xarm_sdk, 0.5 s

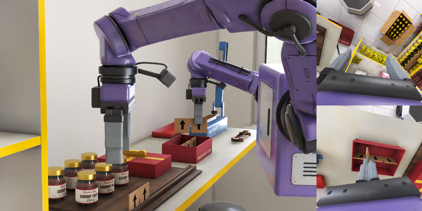R 272 -719 970, 0 1 -100, -3 100 2, 2. L 426 251 1076, 0 0 -100, 0 100 0, 94. Base. Camera 294 1179 1290, 6 -99 -14, -100 -7 1
right.set_servo_cartesian([271.6, -718.7, 969.8, 179.1, -0.1, -178.1])
right.set_gripper_position(18)
left.set_servo_cartesian([426.3, 251.5, 1076.3, -180.0, 0.0, -180.0])
left.set_gripper_position(850)
base.move(0.0, 0.0, 0.0)

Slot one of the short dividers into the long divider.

right.set_servo_cartesian([270.2, -726.0, 957.4, 180.0, -0.1, -179.6])
right.set_gripper_position(0)
left.set_servo_cartesian([426.2, 252.3, 1076.1, -180.0, 0.0, -180.0])
